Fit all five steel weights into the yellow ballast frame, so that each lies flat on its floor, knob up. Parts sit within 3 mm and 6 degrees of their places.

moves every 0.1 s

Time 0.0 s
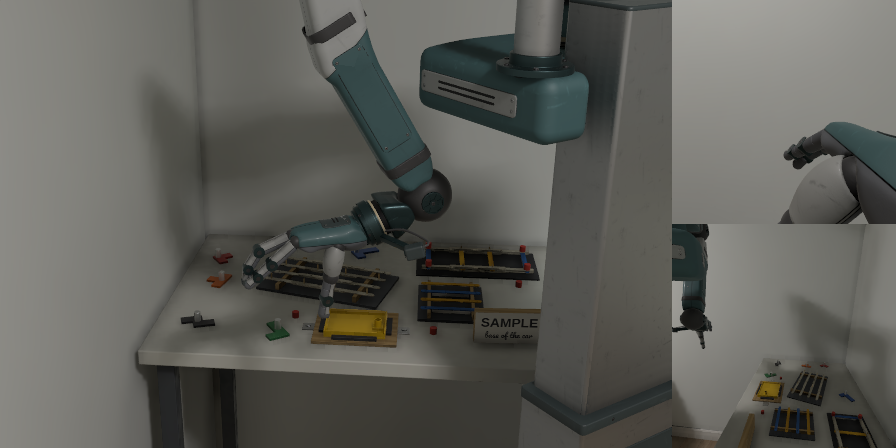C522 R488643534454588487414452484096t515488623i521606624m504606625e499530541

Rt500501500i500499500m500499500
R495500504500501499500t500512501i500488501m500488500
R487499511501504498500t500511501i500487501
R477498523502507496500t500514501i500487501m500488500
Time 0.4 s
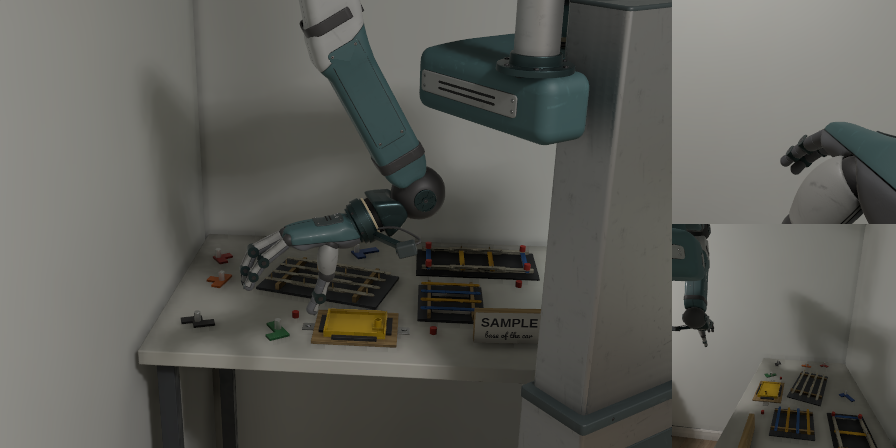C522 R484642536455589489412454486081t515498624i521594625m504596625e499528543

R470497535502510493500t500513500i500488500m500488500
R471496546502513491500t500512500i500489500m500488500
R478496554502514489500t500512500i500490500m500488500
R487496559502515487500t500512500i500489500m500488500
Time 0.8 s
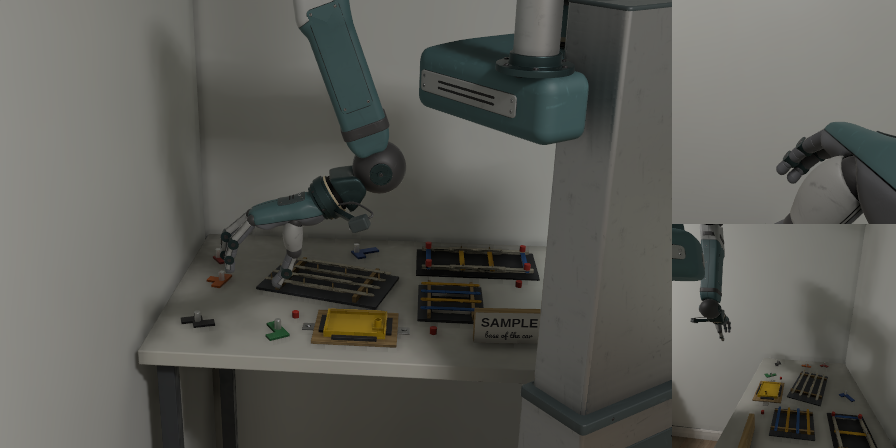C522 R474642555467594498406467502053t515513624i521581626m504582625e498517557

R495496561501515486500t500510500i500488500m500488500
R501496562499515485500t500509500i500487500m500488500
R506497562498516485500t500509500i500488500m500488500
R509497562498516485500t500510500i500494500m500495500
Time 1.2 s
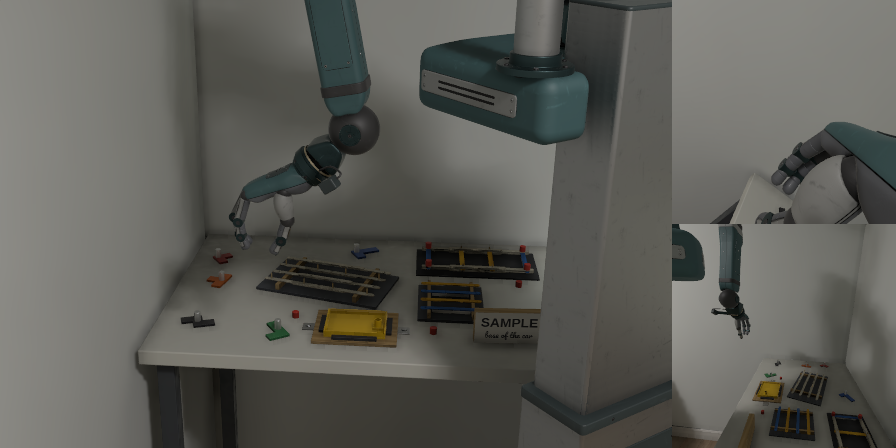C522 R475641580487599502404487523027t515524625i521565626m504567626e503505575

R511497562497515486500t500509500i500495500m500494500
R511497562496515486500t500504500
R511498561495515487500t500502499i500496499m500498499
R510498553496512489500t501508498i500494498m500496499
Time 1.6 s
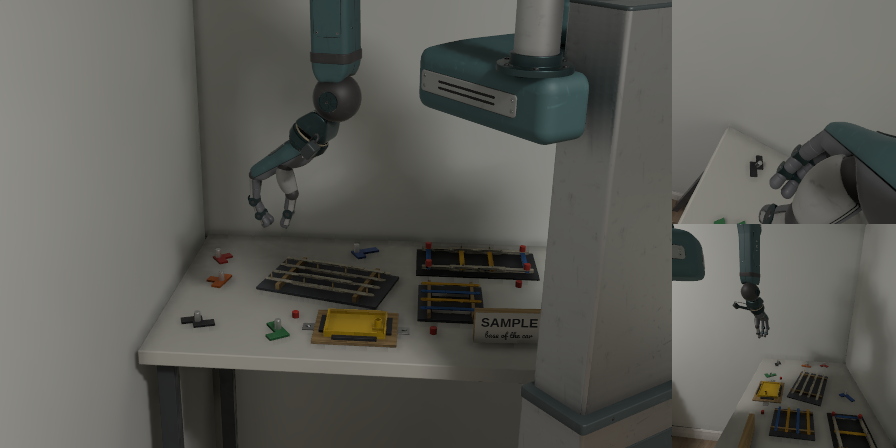C522 R479640603506600496410507543017t515531624i521561625m504563625e511498591

R509499541497509491500t500501500i500500499m500499500
R506499526498505494500i500502500
hold
hold
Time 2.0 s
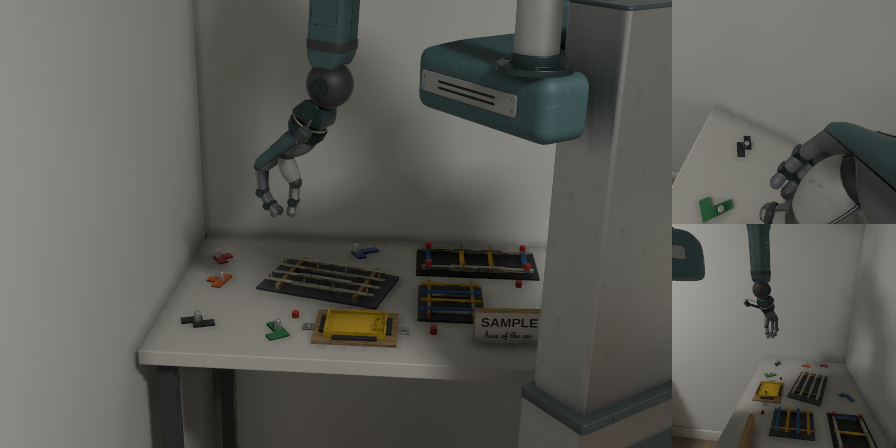C522 R481639612512599493414514548015t515532624i521562625m504562625e515496597

R501500501
hold
hold
hold
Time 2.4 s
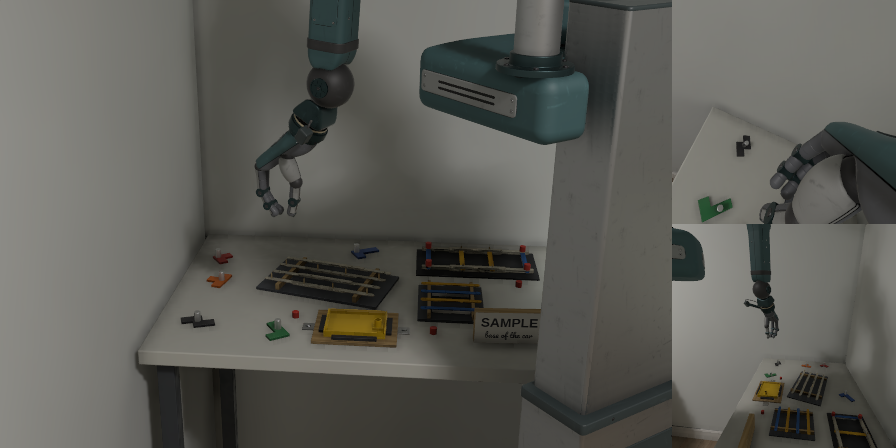C522 R481639612512599493413514548015t515532624i521562625m504562625e515496598

R500504500e500504500
R500509500e500510500
R500516500e500516500
R500521500e500521500
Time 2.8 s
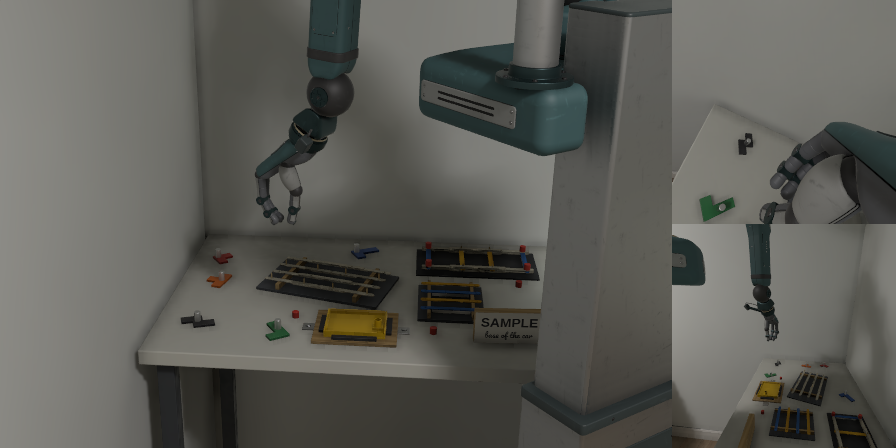C522 R481644612512599493413514548015t515532624i521562625m504562625e515500598

R500526499e499526501
R500527500e498527501
R500525500e499525501
R500522500e500522500
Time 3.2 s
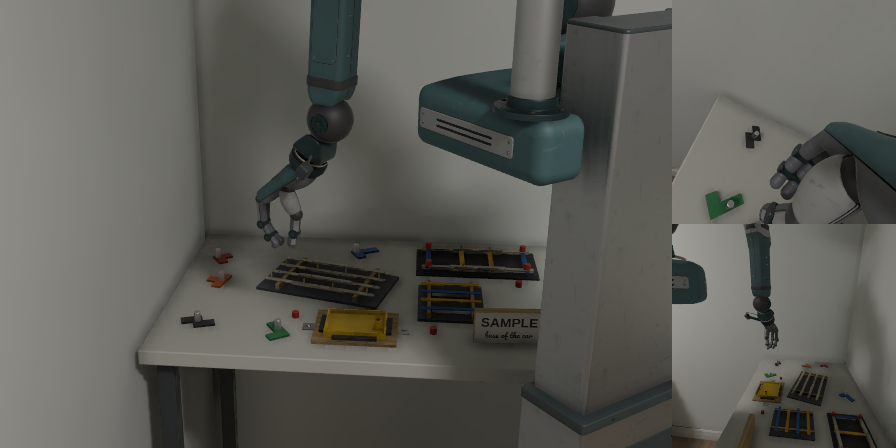C522 R481655612512599493413514548015t515532624i521562625m504562625e514511598

R500521500e500522500
R500520500e500520500
R500521500e500521500
R500521500e500521500
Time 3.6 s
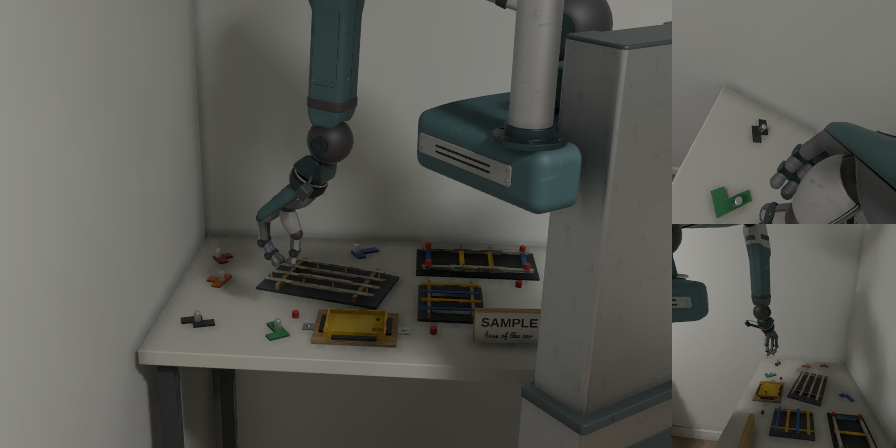C522 R481664612512599493413514548015t515532624i521562625m504562625e514519598

R501520500e501520500
R501521500e500521500
R500521500e500521500
R500521500e500521500
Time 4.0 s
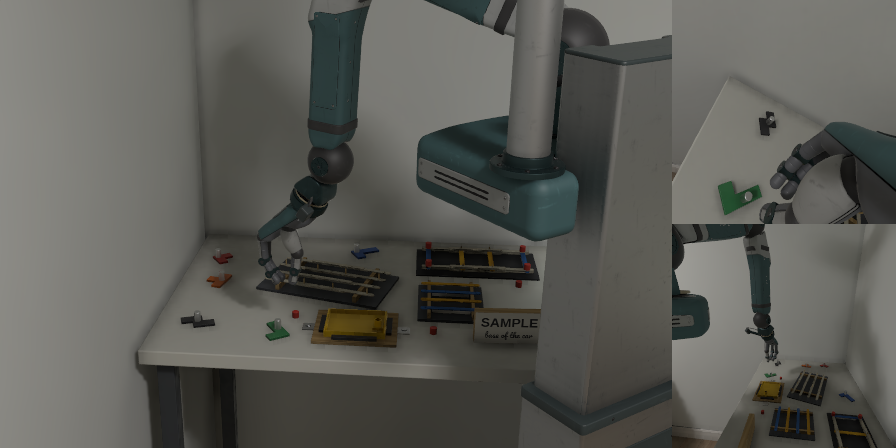C522 R481672612512599493413514548015t515532624i521562625m504562625e514528598

R500521500e500521500
R500520500e500520500
R500519500e501519500
R500515500e503516499
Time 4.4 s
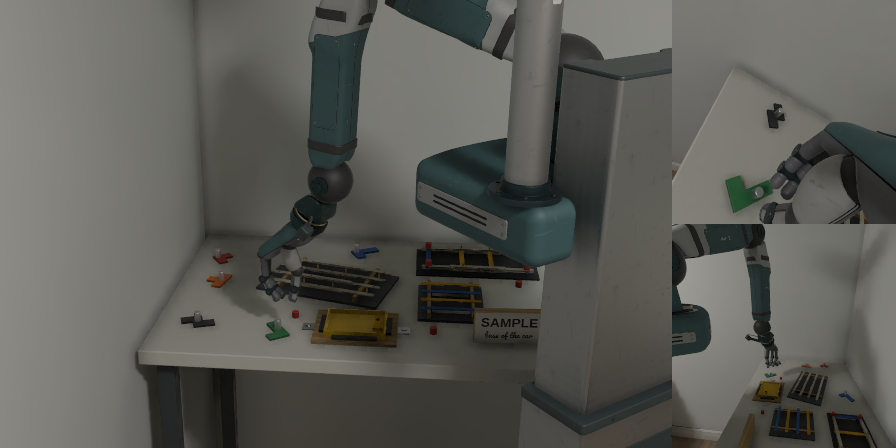C522 R481680612512599493413514548015t515532624i521562625m504562625e514536598

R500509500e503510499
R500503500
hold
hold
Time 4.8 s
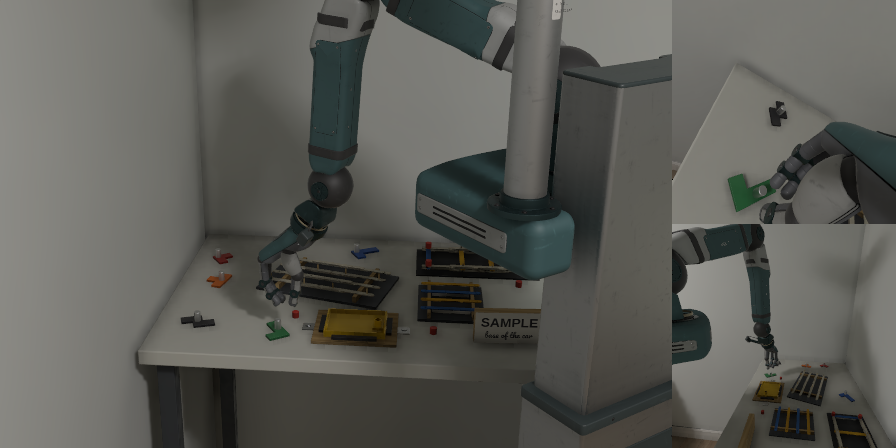C522 R481682612512599493413514548015t515532624i521562625m504562625e515539597

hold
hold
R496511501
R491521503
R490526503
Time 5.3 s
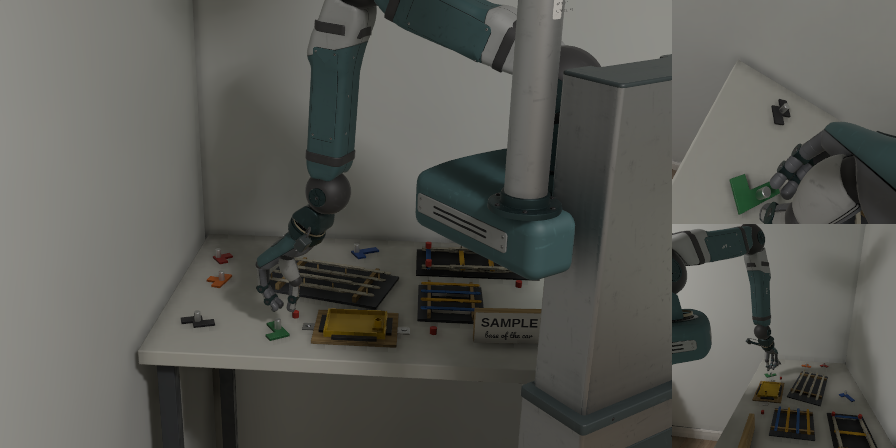C522 R480686612512599493413514548015t515532624i521562625m504562625e513543598

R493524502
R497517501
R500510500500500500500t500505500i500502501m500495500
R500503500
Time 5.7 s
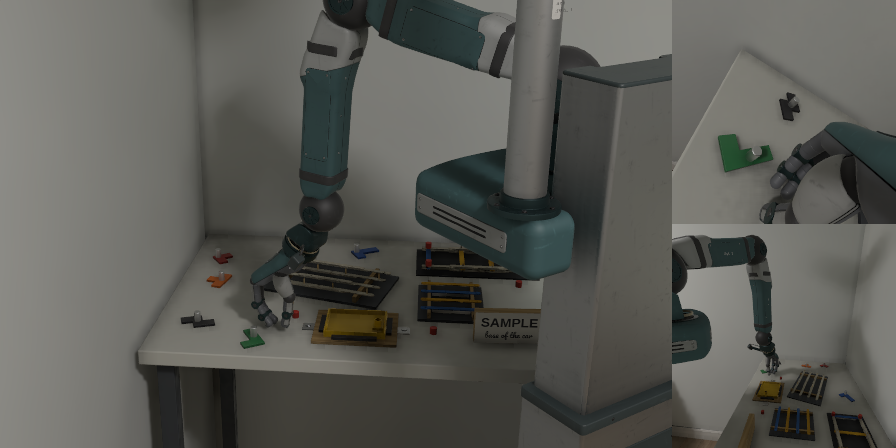C522 R478693613512599493413514548015t515532624i521563625m504561625e511550599

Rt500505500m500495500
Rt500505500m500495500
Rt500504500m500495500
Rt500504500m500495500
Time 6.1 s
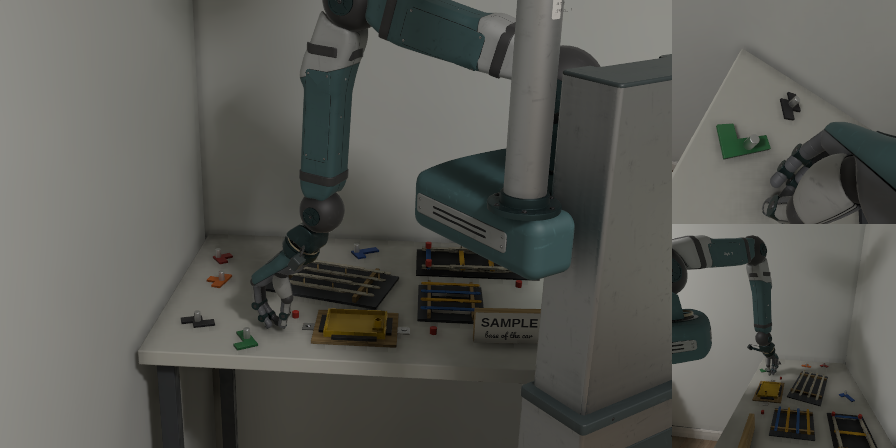C522 R478693613512599493413514548006t515538625i521564626m504554626e511550599

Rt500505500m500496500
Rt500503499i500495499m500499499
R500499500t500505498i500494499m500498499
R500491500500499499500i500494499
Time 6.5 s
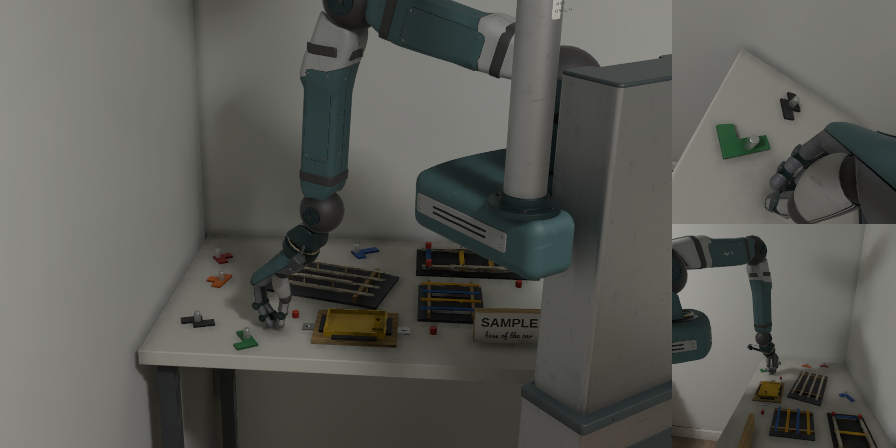C522 R478693613512599493413514548000t516543624i521560625m504551625e511550599

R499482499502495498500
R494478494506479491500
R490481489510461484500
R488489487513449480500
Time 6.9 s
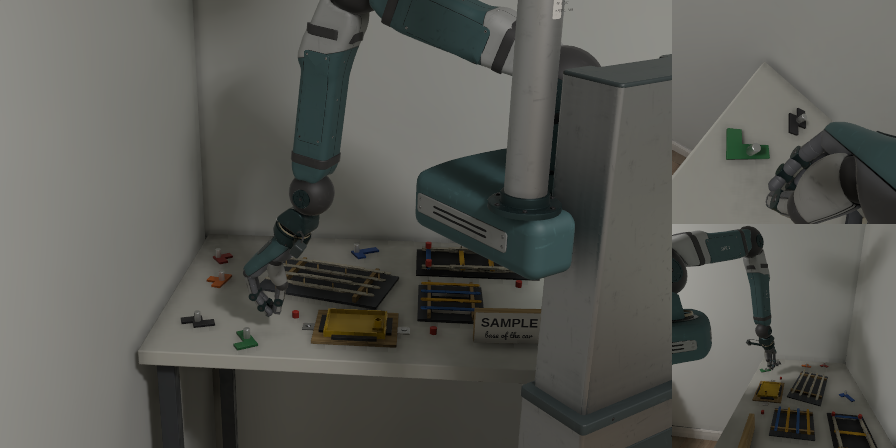C522 R476686611524597506405522524000t516544623i521557625m504551625e512543595

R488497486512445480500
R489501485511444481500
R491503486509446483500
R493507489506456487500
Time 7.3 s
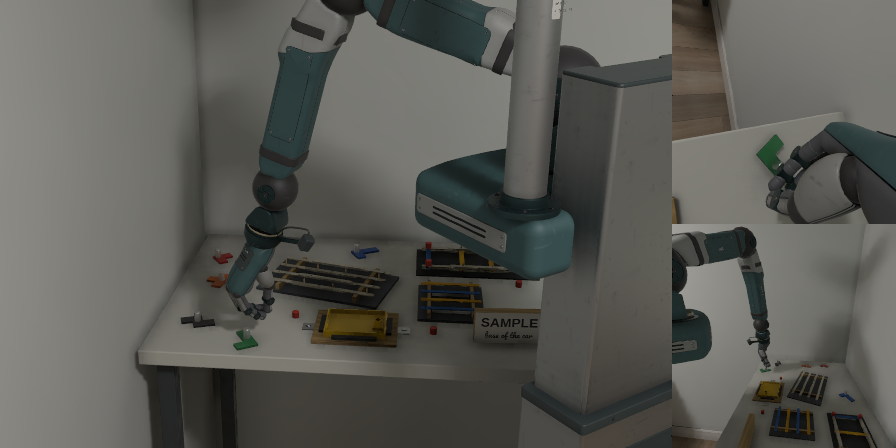C522 R472685607528586543422547458000t516544623i521557625m504551625e508543588

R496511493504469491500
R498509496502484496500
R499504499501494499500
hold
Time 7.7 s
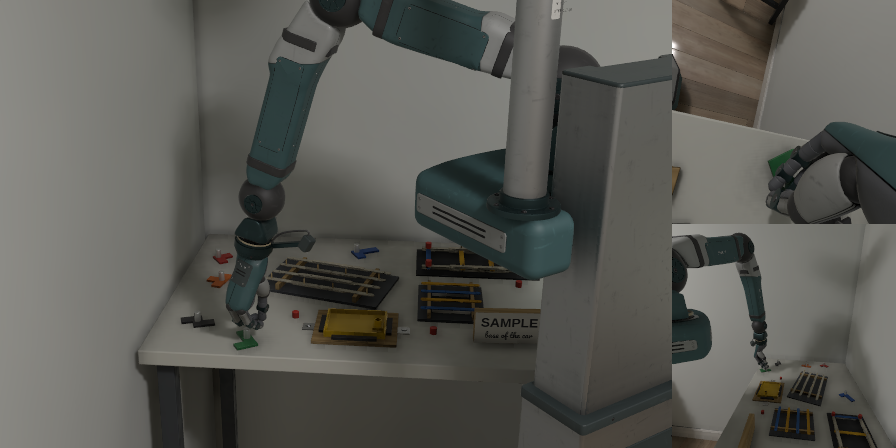C522 R471688606521582553441554440000t516544623i521557625m504551625e506547586

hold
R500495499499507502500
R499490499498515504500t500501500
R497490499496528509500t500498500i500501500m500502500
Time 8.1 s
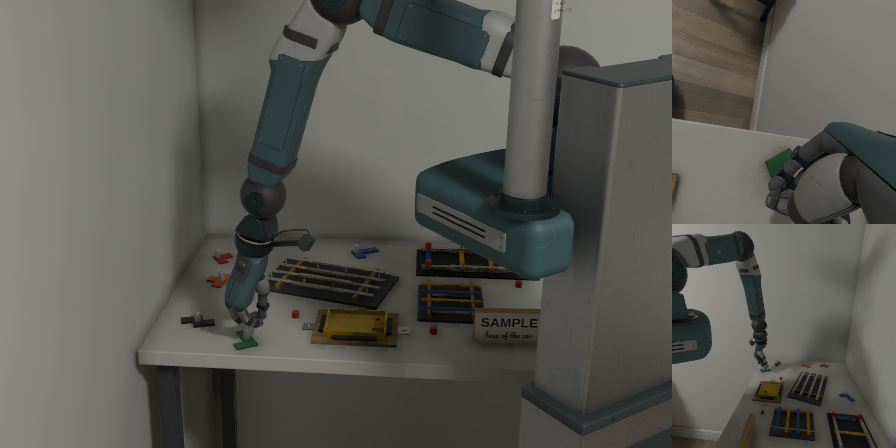C522 R471686605524583550434552445000t516544623i521557625m504551625e507545586

R496494499494540513500t499492501i500503500m500508500
R497498499491547515500t499488501i500505500m500509500
R498498499489548516500t499489501i500504501m500509500
R498499499488547517500
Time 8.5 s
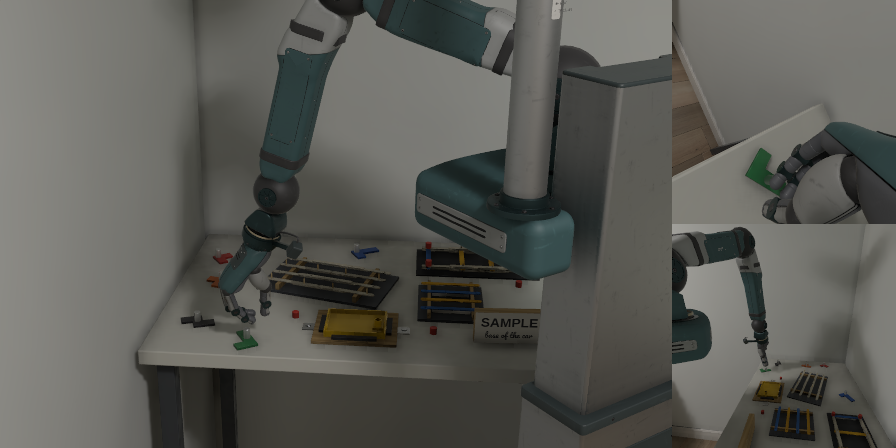C522 R470685604529593523406532491011t515534624i521562625m504559625e508543588

R499500499487544518500
R500503500489534514500
R501504500492523510500
R500504500496512505500
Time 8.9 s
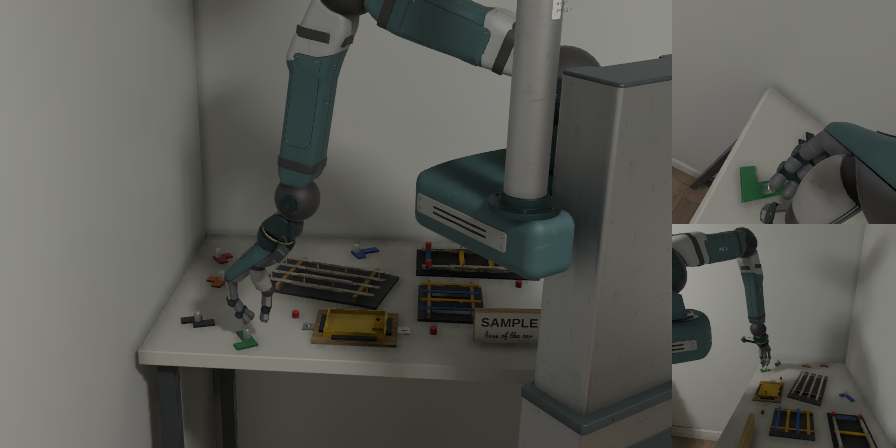C522 R469686603515599496407515535016t515531624i521562626m504562625e509544590

hold
hold
R501500500500500500500
hold
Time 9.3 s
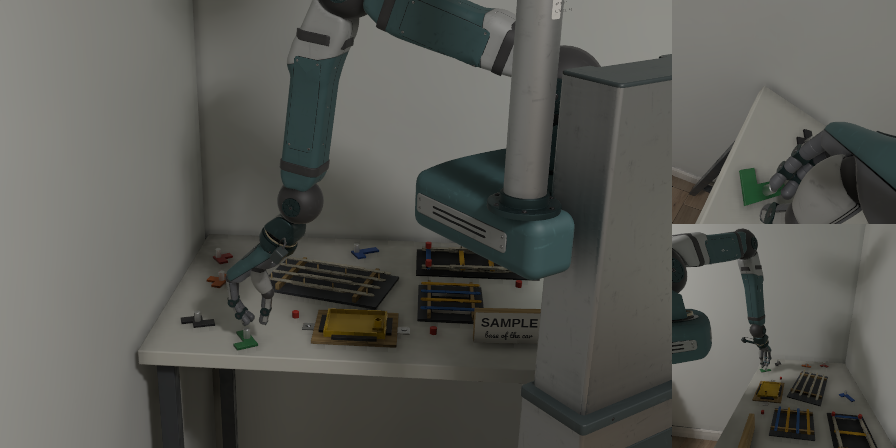C522 R469686602513599494409514538016t515531624i521562626m504562625e509544590

R499500501
R494505503
R490510505
R490514504
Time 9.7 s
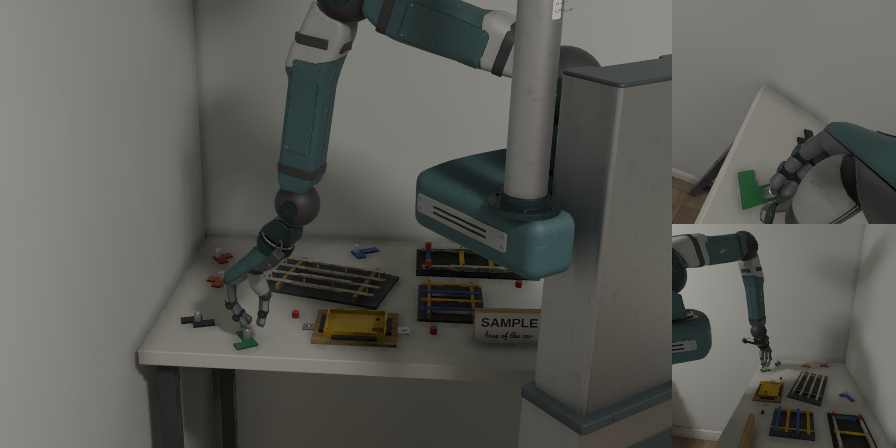C522 R467688603513599494409514538016t515531624i521562626m504562625e508547591

R493515503
R497512501
R499507501t500505500i500494500m500496500
hold
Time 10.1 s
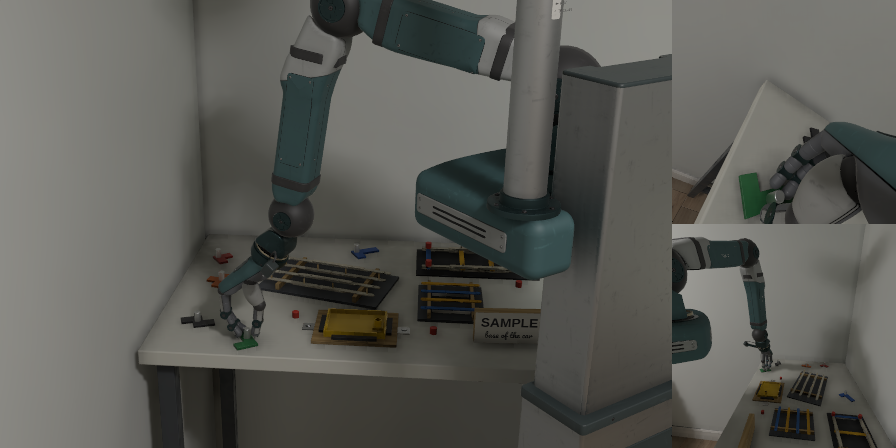C522 R465693604513599494409514538014t515532624i521561626m504561625e506551591

Rt500505500i500494499m500496500
Rt500505500i500493499m500496500
Rt501500500i500499500m500496501
Rm500495500
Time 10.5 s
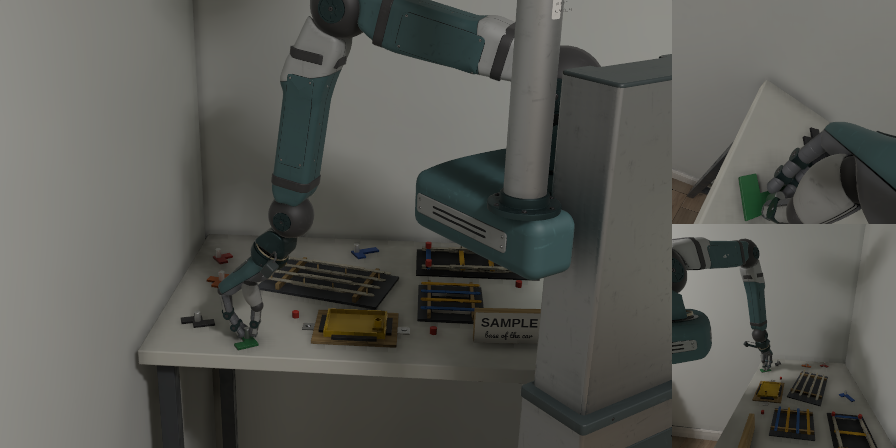C522 R465693604513599494409514538006t514535625i521556626m504556626e506552591

Rt501503499i500498499m500500499
Rt500508498i499495498m500500499
R500498500m500501499
R500489500501498499500
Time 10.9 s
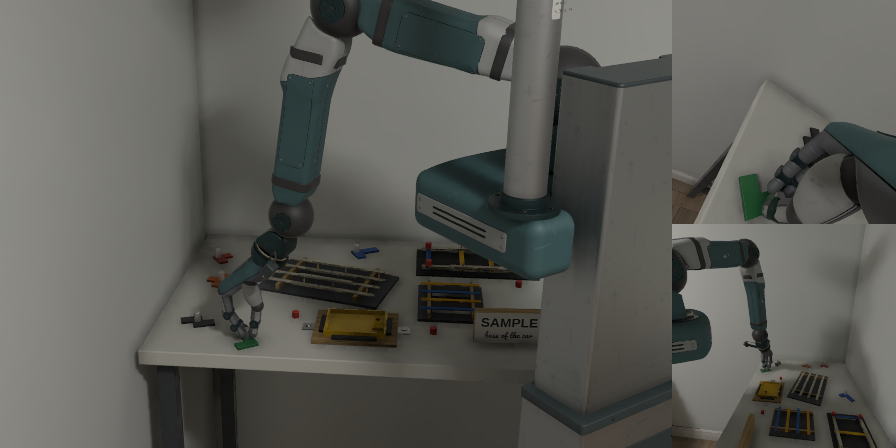C522 R465693604513599494409514538005t514536625i521556625m504556625e507551591

R501479499503493497500t501505499i500496499m500499500
R502478498508477490500
R504483498512460483500m500498499
R505491498514450479500
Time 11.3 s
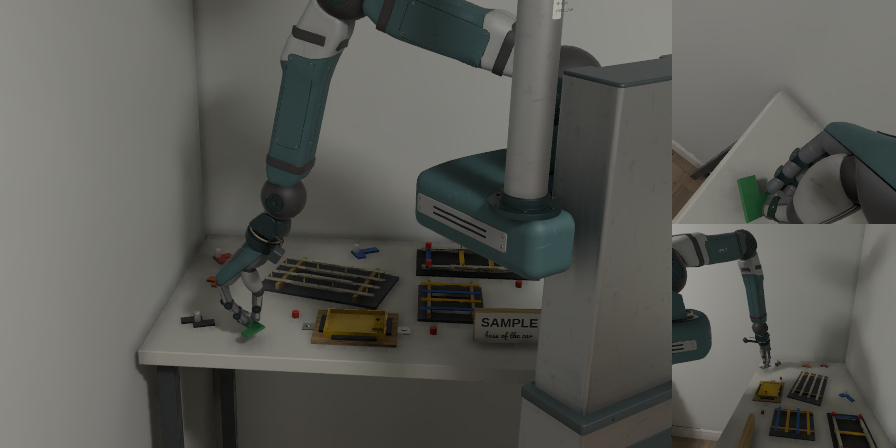C522 R466685604525596510404524511005t514537625i521556626m504556625e508544589

R507497498512446478500
R509501498510444479500t501506498
R509502499507445481500i499495499
R508507499504455486500
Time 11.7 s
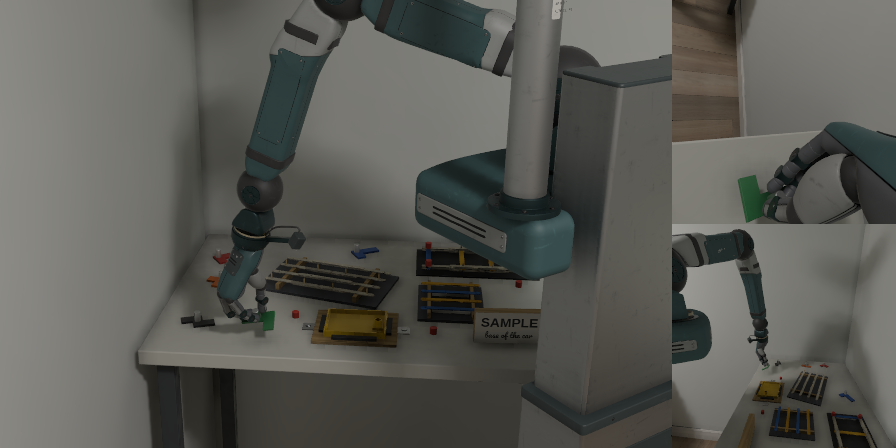C522 R470685605528584546431551450004t515537624i521556626m504556625e507545586

R506511500502467490500
R503509501501483495500
R501503500500494498500
R500499500
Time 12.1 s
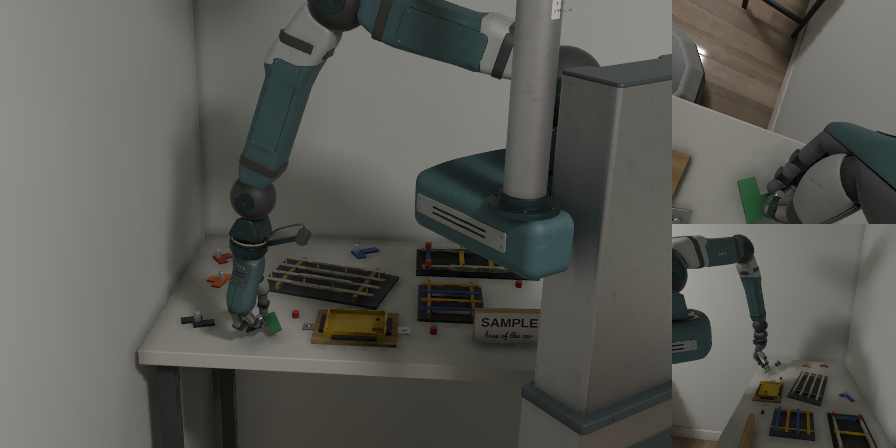C522 R471688606520581556454558433004t515537624i521556626m504556625e506548586

hold
R500501500500501500500
R499505501498506498500
R499509501497511496500
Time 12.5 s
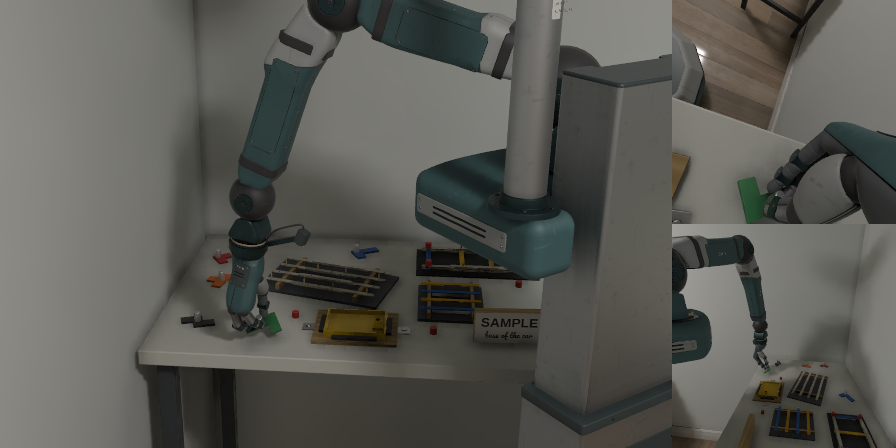C522 R471688606523581554453558434004t515537624i521556626m504556625e505549586

R500510504498510496500t500505499i500495498
R502510506
R503509508500502500500
R503507508500502500500t500505499i500497499m500499500
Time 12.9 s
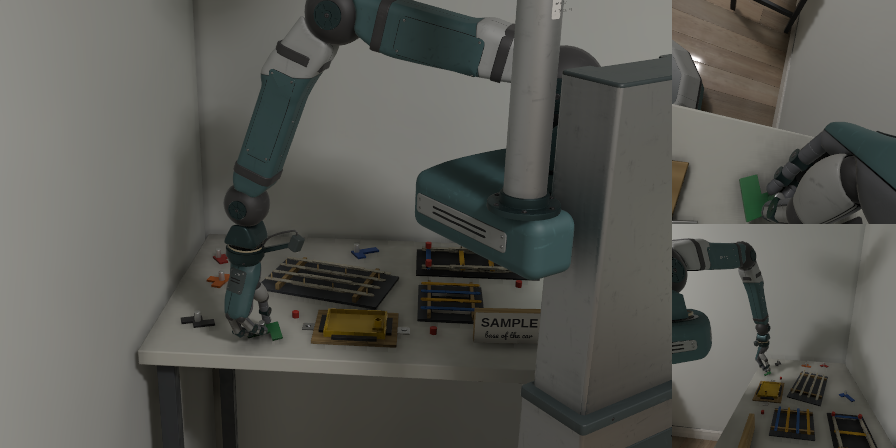C522 R471692607530581550448558437005t514535625i521554625m504556625e505554588

Rt500503499i500501500m500499500
Rt500501499i500503501m500501500
R501501501500500500500t500500499i500506501m500504500
R501498501t500498499i500508501m500506500
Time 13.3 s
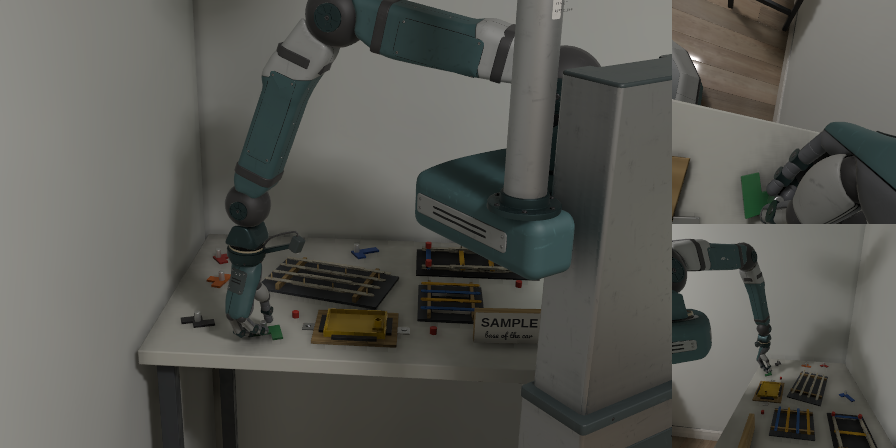C522 R472693609531581550448558438008t514532625i521554625m504557624e505554589

R501489500500504502500t501497499i500512500m500509501
R501481500501510505500i500508500m500508501
R503480500501526512500t501499500i500503500m500502501
R505487500500541519500
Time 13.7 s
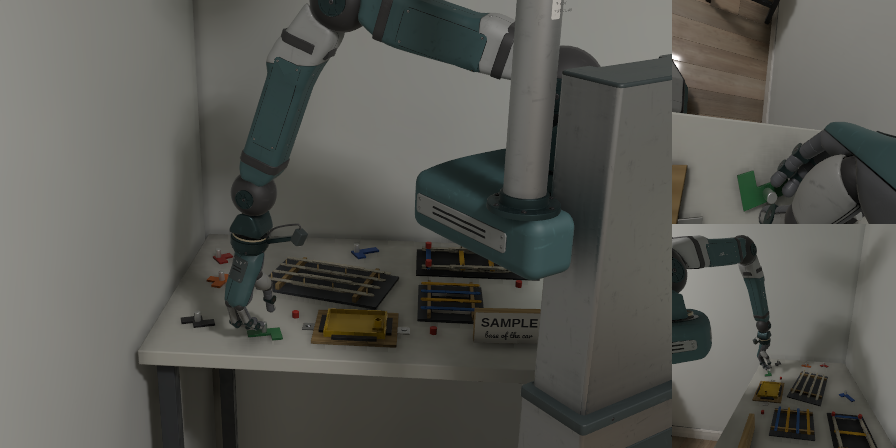C522 R472687608533583545433554449021t515529624i521565626m504565625e507547589

R506494500497550524500
R506497500494551526500
R507498500491550528500
R508498501489546528500
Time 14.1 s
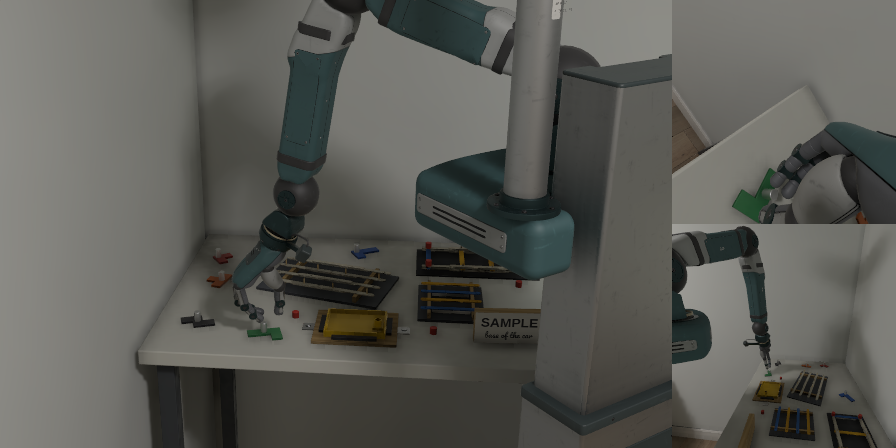C522 R474686607523596517403522507019t515530625i521564626m504563626e510543592

R508499501490537524500
R506500501492525518500
R503500500495513510500
R501500500498505504500
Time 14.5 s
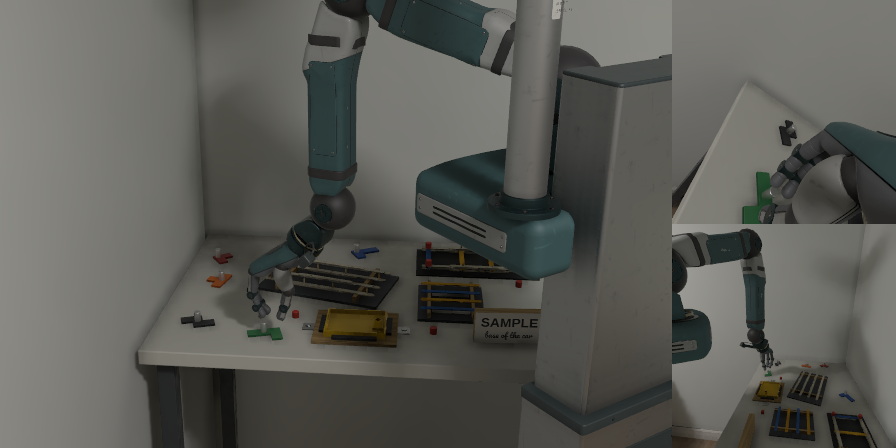C522 R476686607501600500410500543019t515530625i521564626m504563626e510545594

hold
hold
R495505506497504501500t500501500i500498500m500499500
R490510510495509502500
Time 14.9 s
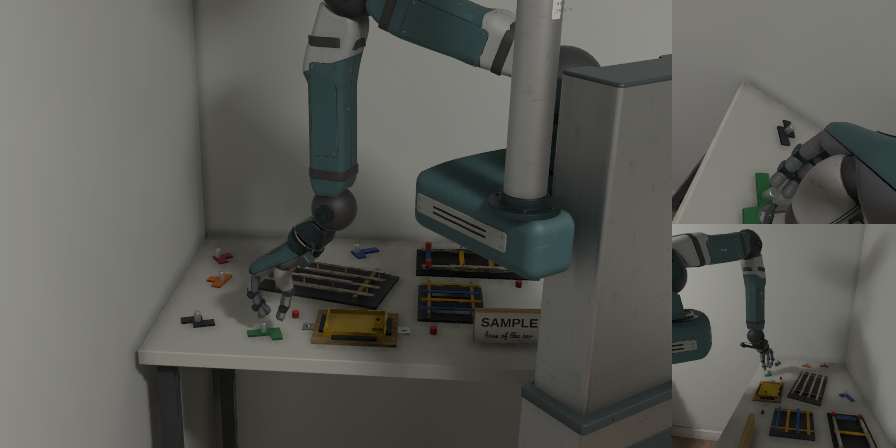C522 R475686607499600499411500546018t515530625i521563626m504563626e510546595

R490515510495509503500
R493516507497506502500
R497512503498503501500
R499506501t500506500i500494500m500494500
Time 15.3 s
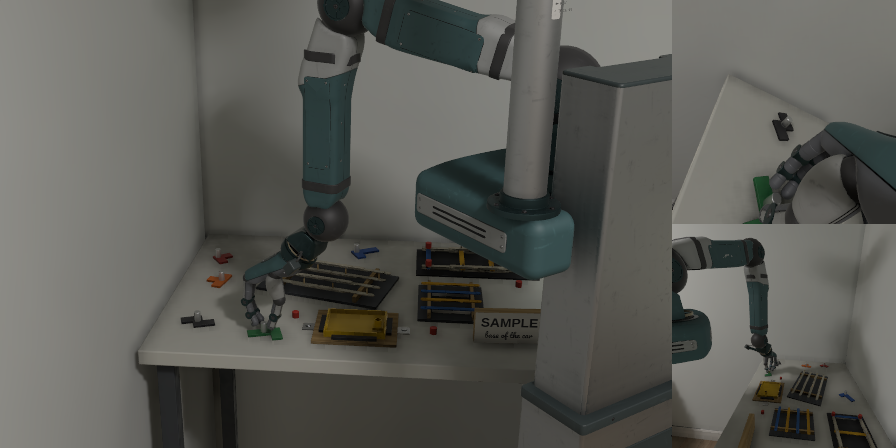C522 R472692610496600493416500554016t515531625i521562626m504563625e509552597

R501503500
Ri500493500m500494500
Rt500505500i500493500m500494500
Rt500501500i500498500m500494500
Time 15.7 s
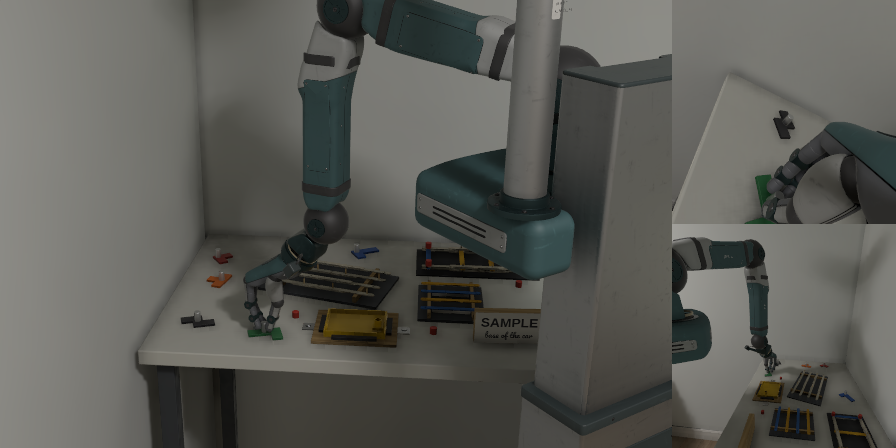C522 R472693610496600493416500554005t515536625i521556627m504556626e509553597

Rt500503499i500496498m501499499
Rt501506497i499495497m501499498
Rt501507498i500498499
R500498500i500500499
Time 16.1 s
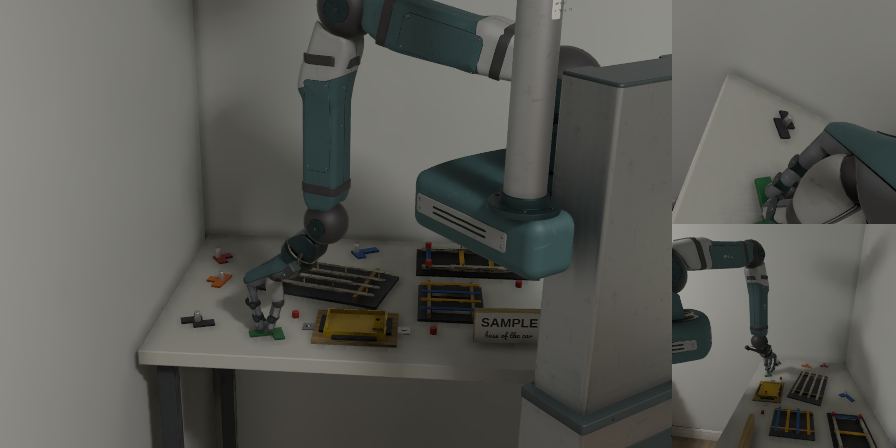C522 R472693610496600493416500554004t515535625i521551626m504555625e509553597

R500489500i500501499
R503479501i500501499
R514468503500502500500
R528464507500504500500
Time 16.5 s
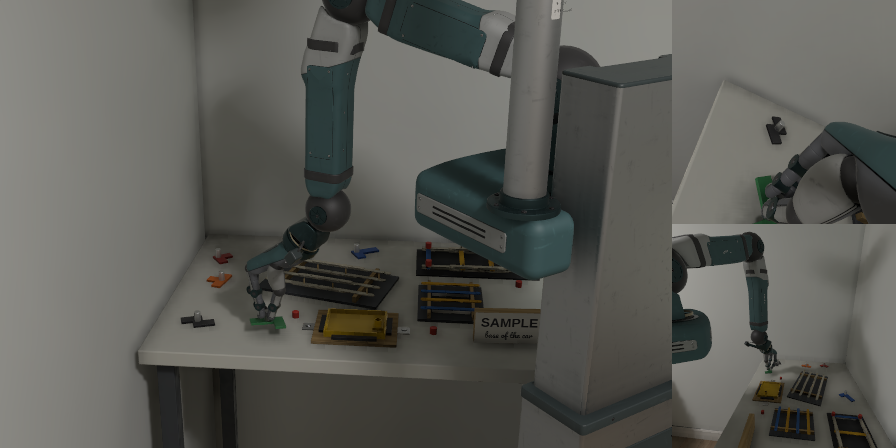C522 R474685611496600493417500555003t515535625i521551626m504556625e511545597

R544473510500507500500
R554487513501509500500i500501499
R560497514501511499500t501507498i500501499
R561500515501512499500i500501499
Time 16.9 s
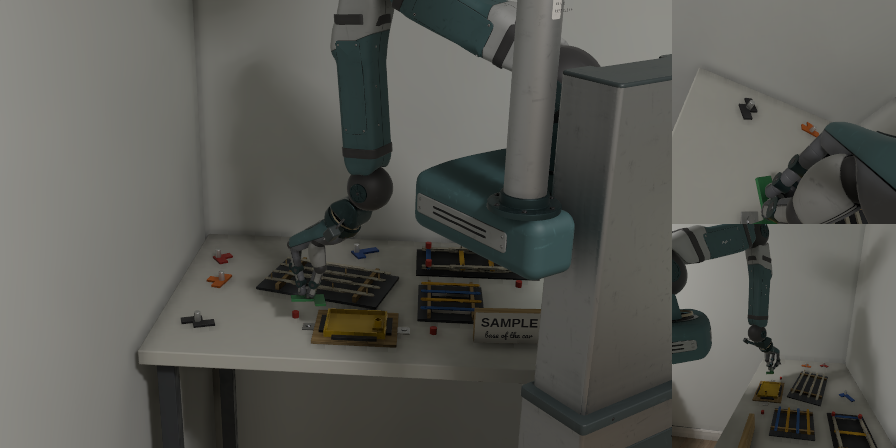C522 R494678615495600495424500564003t515535625i521551626m504556625e519537603

R561502514500513499500i500501499
R557504513501513499500i500501499m500497499
R543509511501510499500
R528513508500506499500
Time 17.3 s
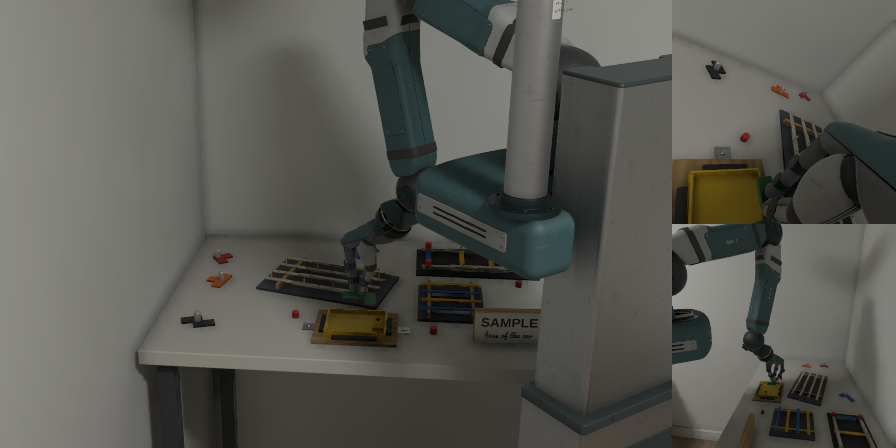C522 R515679620495600496435499576003t515536625i521551626m504556625e527541615

R513513504500503499500
R505508502
R501504501
hold
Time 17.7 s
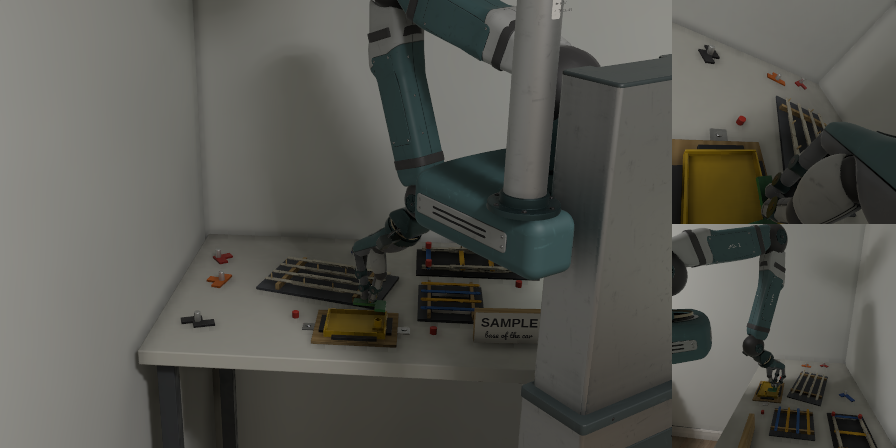C522 R519683621496600497438500578002t515536625i521551626m504556625e528545618

hold
hold
R499504501500499499500
R498509501500498498500
R498512500
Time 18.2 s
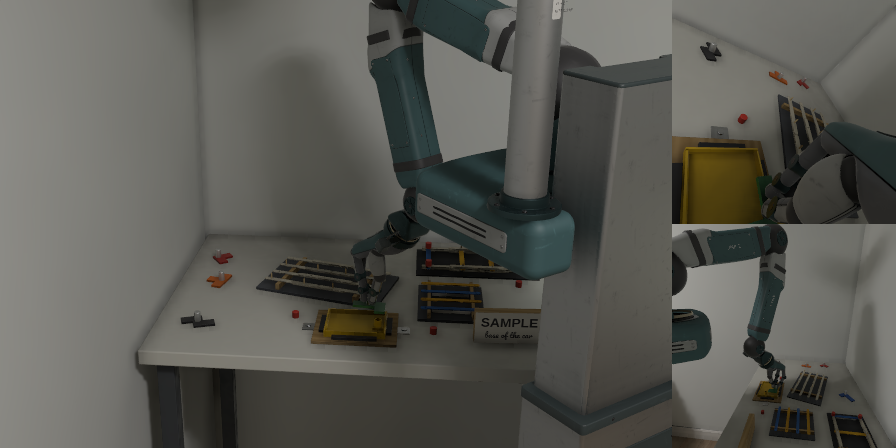C522 R518685622497600496436501577002t515536625i521551626m504556626e527546618

R499511500500499499500
R500508500
R500505500
R500503500
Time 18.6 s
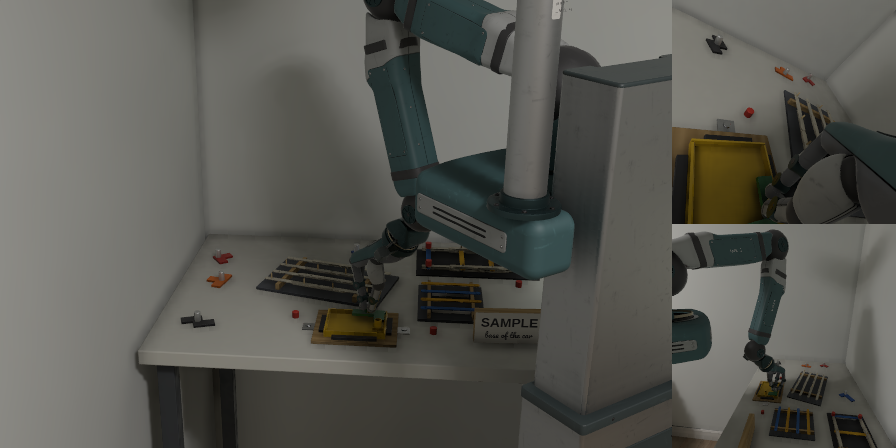C522 R518689621498600496436501577002t515536625i521551626m504556626e526550619

R500502500
R500502500
R500502500
R500502500
